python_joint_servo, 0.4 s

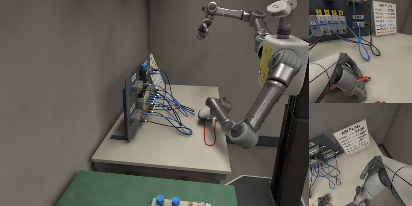R joints 86 113 -80 87 -53 84 -129, 464 -497 465, -13 74 -66, 60 -47 -64, 12, tips 16 31 122, 18 71 124, 7 47 80, -11 43 71. L joints 26 33 -57 117 -164 56 -100, 420 -64 2, -8 -55 -83, -99 15 0, 1, tips 18 -37 121, 20 -61 123, 7 -47 72, -11 -44 64. Torso joints 743. Base. Camera 471 1555 759, 16 -91 -37, -99 -17 0
right.servo_j([1.498, 1.968, -1.397, 1.526, -0.934, 1.473, -2.245])
right.gripper.move(0.012)
right.move_thumb(0.016, 0.031, 0.122)
right.move_index(0.018, 0.071, 0.124)
right.move_middle(0.007, 0.047, 0.080)
right.move_ring(-0.011, 0.043, 0.071)
left.servo_j([0.451, 0.567, -1.002, 2.050, -2.860, 0.975, -1.754])
left.gripper.move(0.001)
left.move_thumb(0.018, -0.037, 0.121)
left.move_index(0.020, -0.061, 0.123)
left.move_middle(0.007, -0.047, 0.072)
left.move_ring(-0.011, -0.044, 0.064)
torso.move(0.743)
base.move(0.000, 0.000, 0.000)

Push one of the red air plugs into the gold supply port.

right.servo_j([1.498, 1.970, -1.397, 1.527, -0.933, 1.473, -2.245])
right.move_thumb(0.016, 0.030, 0.122)
right.move_middle(0.007, 0.047, 0.081)
left.servo_j([0.464, 0.561, -0.973, 2.107, -2.851, 1.063, -1.732])
left.gripper.move(0.000)
left.move_thumb(0.019, -0.057, 0.114)
left.move_index(0.023, -0.043, 0.112)
left.move_middle(0.007, -0.048, 0.067)
left.move_ring(-0.011, -0.046, 0.060)
